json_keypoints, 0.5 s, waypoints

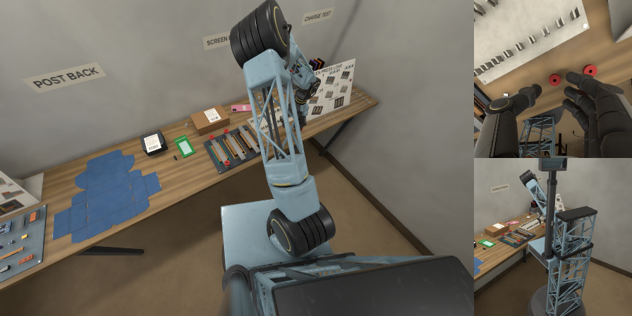R 647 -232 77, 0 1 -100, -16 -99 -1, 42, tips 0 -34 176, 30 32 178, 0 32 178, -30 32 178. Base. Camera 9 194 805, 52 -7 -85, -14 -99 0
{"arm": {"points": [646.6, -233.6, 196.6, 651.9, -201.7, 76.9, 642.1, -263.2, 76.3], "thumb": [0.0, -33.8, 176.3], "index": [30.3, 31.8, 178.2], "middle": [0.0, 31.7, 178.2], "ring": [-30.3, 31.8, 178.2]}, "base": [0.0, 0.0, 0.000]}

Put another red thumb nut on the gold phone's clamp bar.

{"arm": {"points": [645.5, -236.3, 144.0, 651.2, -205.6, 23.9, 641.3, -267.3, 24.0], "thumb": [0.0, -32.6, 176.3], "index": [30.3, 31.2, 178.1], "middle": [0.0, 30.8, 178.2], "ring": [-30.3, 31.3, 178.1]}}
